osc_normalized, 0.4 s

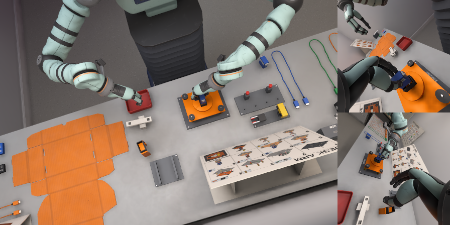R 427 -207 242, 0 0 -100, 53 85 0, 34, tips 13 16 105, 20 62 105, 6 63 106. L 445 43 134, -2 -2 -100, -1 100 -2, 15, tips 13 -25 104, 20 -52 106, 5 -52 105. Base. Camera 854 -46 1124, -36 -5 -93, 26 95 -15

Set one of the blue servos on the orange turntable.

[0.000, 0.002, 0.001, 0.000, 0.000, 0.000, 0.16, 0.000, 0.000, 0.000, 0.000, 0.000, 0.000, 0.000, 0.000, 0.000, 0.002, 0.004, -0.080, -0.004, 0.004, 0.002, 0.99, 0.000, 0.000, 0.000, 0.000, 0.000, 0.000, 0.000, 0.000, 0.000, 0.000, 0.000, 0.000]
